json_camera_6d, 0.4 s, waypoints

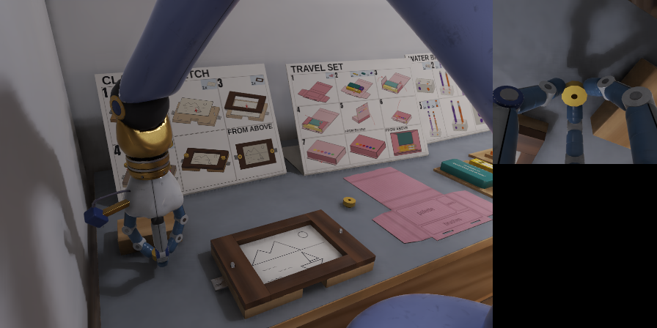R -143 144 534, -1 90 44, -35 -41 84, 21, tips 0 -20 146, 17 9 146, -15 8 146. Base. Camera 396, 1 -90 -43
{"arm": {"position": [-0.143, 0.144, 0.534], "rotation": [-0.938, 0.143, -0.317, -0.347, -0.413, 0.842], "gripper": 0.021, "thumb": [0.000, -0.020, 0.146], "index": [0.017, 0.009, 0.146], "middle": [-0.015, 0.008, 0.146]}, "base": [0.000, 0.000, 0.000]}

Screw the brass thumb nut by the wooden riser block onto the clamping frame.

{"arm": {"position": [-0.133, 0.109, 0.515], "rotation": [-0.527, 0.363, -0.768, -0.850, -0.238, 0.470], "gripper": 0.006, "thumb": [0.000, -0.009, 0.141], "index": [0.003, 0.002, 0.138], "middle": [-0.001, -0.001, 0.138]}, "base": [0.000, 0.000, 0.000]}
